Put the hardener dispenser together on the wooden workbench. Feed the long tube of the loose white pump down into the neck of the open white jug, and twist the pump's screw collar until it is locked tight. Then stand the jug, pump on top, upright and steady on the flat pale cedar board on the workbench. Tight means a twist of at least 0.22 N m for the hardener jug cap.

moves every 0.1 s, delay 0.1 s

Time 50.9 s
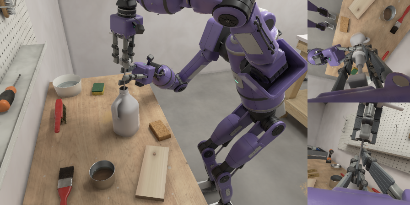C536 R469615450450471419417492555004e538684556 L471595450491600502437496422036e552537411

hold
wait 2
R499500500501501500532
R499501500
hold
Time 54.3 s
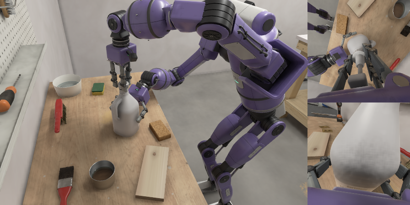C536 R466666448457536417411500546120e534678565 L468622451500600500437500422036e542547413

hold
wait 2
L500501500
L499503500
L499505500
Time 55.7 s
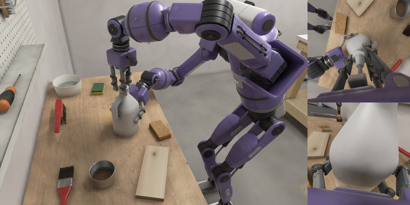C536 R466666449456536417411500547109e534678565 L468627452500600500437500422036e541548414

hold
R500500500500500500500 L500500500500500500500
L499500500
hold
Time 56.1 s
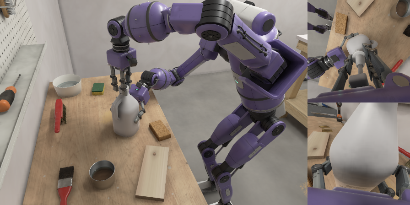C536 R466666449457536417411500546109e533678565 L468627452500600500437500422036e541548413

hold
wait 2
L500500500499515500500
L500500500499531500500
L500501499500542500500
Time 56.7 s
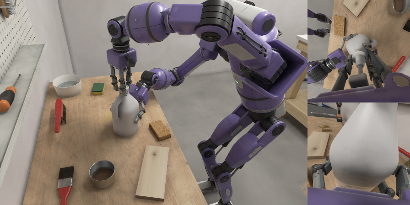C536 R466666449456536417411500547109e533678565 L468627452500600500426500433036e541548413

L500501499500550500500
L500501499500554501500
L500501499500555501500
L499501500500554500500e498509493
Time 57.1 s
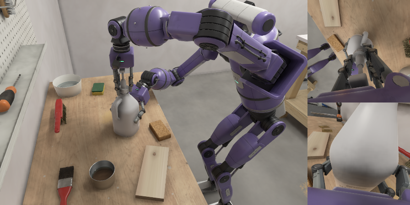C536 R466666449456536417412500547109e534678565 L468627451500600500400500504036e540553408

L499501500500554501500
L499501500500555501500
L499501500500555501500
L499501500500554500500
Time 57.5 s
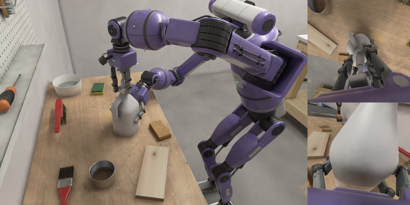C536 R466666449456536418412500547109e534678565 L468627450500600500436500577035e538558405

L499501501500554500500e498507497
L499501501500555500500
L499501501500555500500
L499501501501554500500
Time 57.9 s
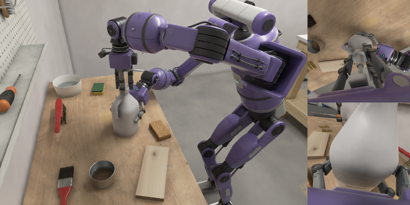C536 R466666449456536417412500547109e534678565 L467627450500600499514501599035e537562403

L499501501501554500500
L499501502500555500500e498508498
L500501502500555500500
L500501502500554500500
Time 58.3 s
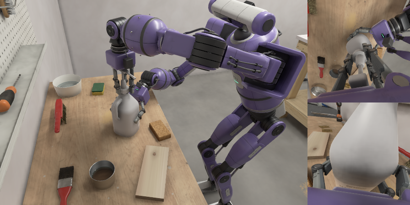C536 R466666449456536418412500547109e534678565 L466628450500600500583500556036e536566402

L500501502500553500500
L500501502500549500500e498506499
L501500501500543500500
L501500501500535500500
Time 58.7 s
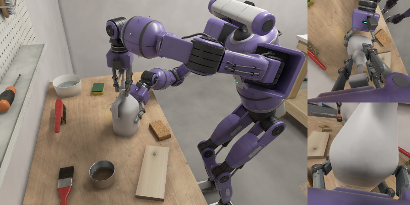C536 R466666449456536418411500547109e533678565 L466628451500600500598500482036e534570401

L501500501500529500500
L501500501500524500500
L501500500500520500500
L501500500500516500500
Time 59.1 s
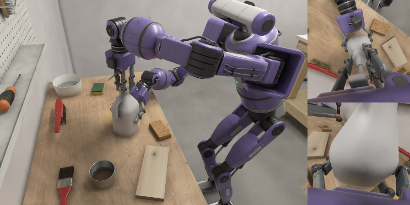C536 R466666449456536418412500547109e534679565 L466628451500600500583500444035e534572401

L501500500500513500500
L500500500500511500500
L500500499500510499500
L500500499500511499500
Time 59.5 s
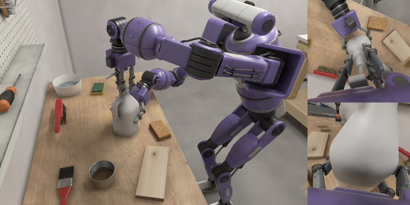C536 R466666449455536419413500549109e534679564 L466628451500600500572501431035e534573400

L500500500499510500500
L500501500499507500500
Le500496502
L500500499500504499500
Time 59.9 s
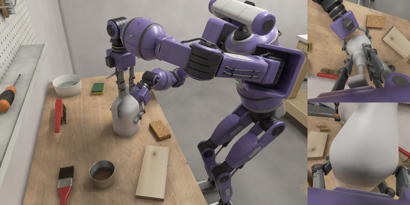C536 R466666449454536419413500549109e535680563 L466628451499600500567501426034e533574400

hold
hold
L500501499499504499536
hold
L500502499
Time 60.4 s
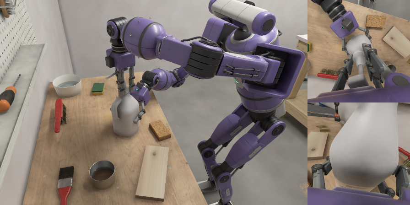C536 R466666449454536419413500549109e535680563 L466628451500600500566500425034e534572401

hold
L500500500500501500500
hold
hold
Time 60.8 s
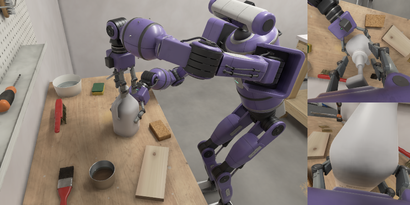C536 R466666448456536417411500546109e534678565 L466628451500600500565500424070e534573401

L500499501
L500488500
L500475500
L500463500
L500455500
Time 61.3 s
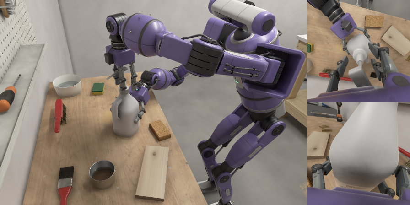C536 R466666448457536417411500546109e533678565 L466622451500600500564500424070e534570401

L501451499
L503454495499500501500
L508464480498500505500
L515475465497500509500e529485468
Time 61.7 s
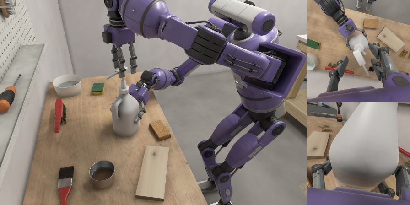C536 R466666448457536417411500546109e533678565 L467602450499600500564500423070e536562406

L519482456496500512500
R500499500 L520483455496500513500
R500491500 L519479457496500513500
R500482499 L518475459495500513500
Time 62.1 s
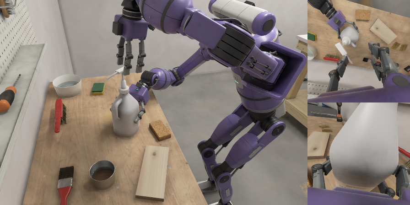C536 R466666448457536417411500546109e533678565 L475592433482598494564507423070e551558389

R504469492500499500500 L518471461495500514500
R511463482499497502500 L518468462495500514500e539496476
R520471469499494502500 L519467462495500514500e539497479
R525485458498492501500 L517469464495499514500
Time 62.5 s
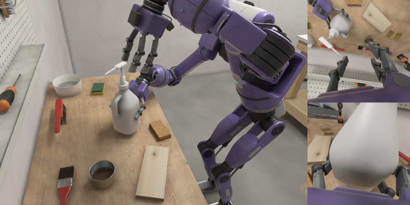C536 R468657445458538417411500545109e528676561 L483580415461591487561515422070e569557376

R526494454498492500500 L514475470495499511500
R526496454499492500500 L510480478497500508500
R526494455499491501500 L505489489498500504500
R527495455499491501500
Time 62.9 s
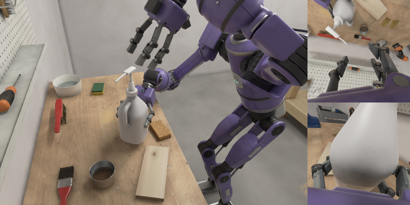C536 R479655425469537413406500534109e524675546 L489568401446582481558520421070e582558369

R527495455499492500500 L501500501500500500500
R526495454498492500500 L501500501
R527495454498491500500
R527497456499492500500
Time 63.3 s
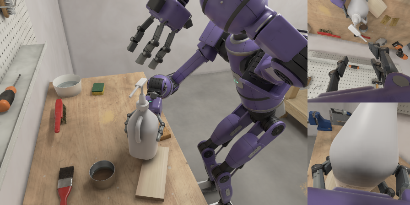C536 R490655404481537409402500521109e522674531 L489567400445581481558521421070e583558369

R521499465499494501500
R515503476499495501500
R507506490
R503506499
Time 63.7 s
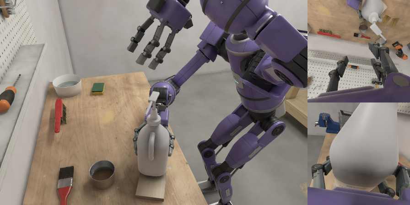C536 R499657387490537408401499510109e522671519 L489568400445581481558521421070e583558369

R501503502
hold
hold
hold
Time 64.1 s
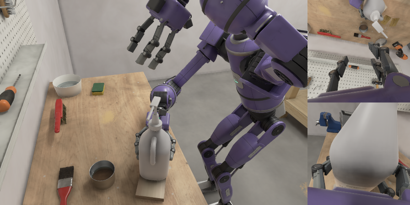C536 R500660386491537407400500510109e524672519 L489568400445581481558521421070e583558369

R500495502499500500500
hold
L502499502
hold
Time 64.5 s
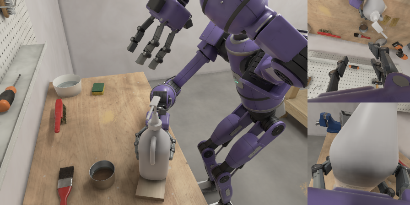C536 R500660387491536407400500510109e524672519 L489568400445581481558521421070e583558369

hold
hold
R501498502
R501500502
R501500501
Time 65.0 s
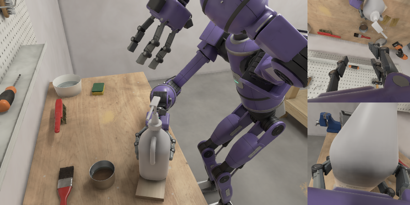C536 R500661387491536407400500510109e524673519 L489567400445581481558521421070e583558369

R501502500500500500519
R501502500500500500500 L501499501
R501503501
hold
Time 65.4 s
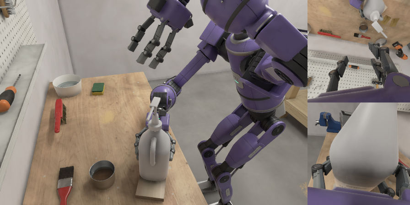C536 R500661386491536407400500510109e524673519 L489567401445581481558521421070e583558369

hold
hold
hold
hold
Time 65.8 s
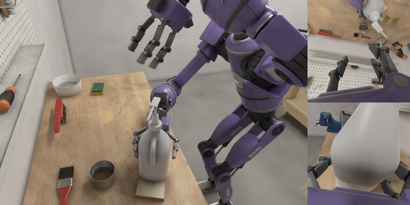C536 R500662387491536407400500510128e524673519 L489567401445581481558521421070e583558369

R500501502
R501499509
R502498519
R503498529
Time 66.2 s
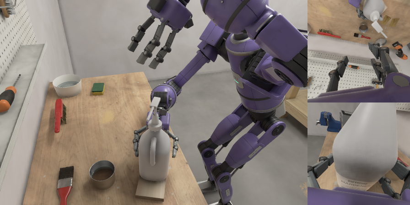C536 R501661390490536407401500510128e524674521 L489567401445581481558521421070e583558369

R504497536
R504492539502500500500
R505487540505499499500
R505479541508499499500
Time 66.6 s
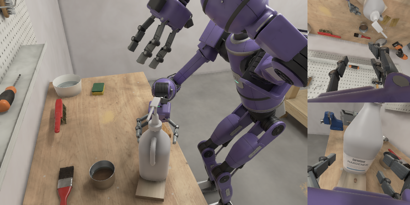C536 R502659406490538408401499510128e525676533 L490567401445581481558521421070e583558369

R504473541511500499500
R504475534511500498500
R503481524508499499500
R501489513505499500500
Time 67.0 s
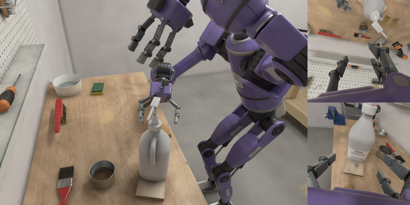C536 R504649422491551414401500510128e517668542 L490567401445581481558521421070e583558369

L500500500
hold
hold
hold
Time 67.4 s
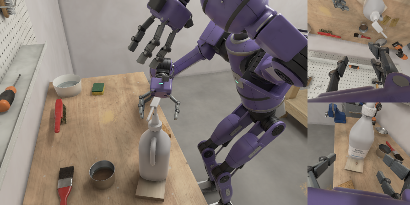C536 R504647424491553416400499510128e514665543 L490567401445581481558521421070e583558369

hold
hold
hold
hold
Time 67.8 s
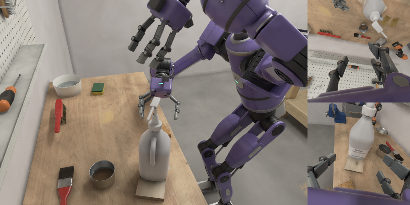C536 R504647424491553416400499510128e514665543 L490567401445581481558521421070e583558369

hold
hold
hold
hold
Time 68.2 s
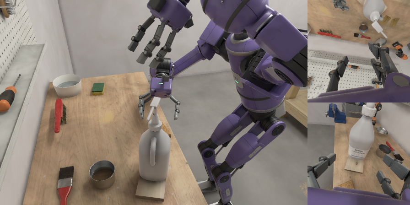C536 R504647424491553416400499510128e514665543 L490567401445581481558521421070e583558369

done
